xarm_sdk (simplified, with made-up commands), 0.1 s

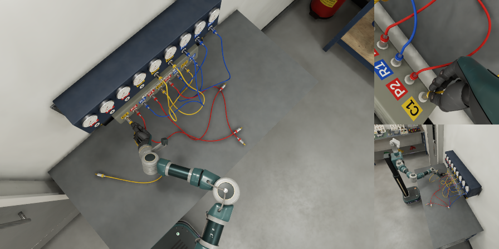R 677 -399 166, 100 -2 0, -1 -38 -93, 0, tips 15 39 124, 21 54 126, 5 54 125, -10 40 66, -21 39 60. Base. Camera 321 -393 1322, 16 -15 -97, -69 -72 0
arm.set_servo_cartesian([677.3, -398.9, 166.2, -90.1, -22.1, -91.0])
arm.set_gripper_position(0)
arm.move_thumb(15.4, 39.2, 124.2)
arm.move_index(20.9, 54.2, 125.8)
arm.move_middle(5.2, 54.1, 125.3)
arm.move_ring(-10.0, 40.0, 66.0)
arm.move_little(-21.5, 38.8, 59.5)
base.move(0.0, 0.0, 0.0)

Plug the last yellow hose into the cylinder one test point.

arm.set_servo_cartesian([683.4, -400.0, 168.6, -89.8, -21.7, -90.7])
arm.set_gripper_position(2)
arm.move_thumb(13.8, 42.2, 123.1)
arm.move_middle(5.8, 53.4, 125.1)
arm.move_ring(-10.1, 40.2, 65.1)
arm.move_little(-21.3, 38.8, 59.6)
base.move(0.1, 0.0, 0.0)
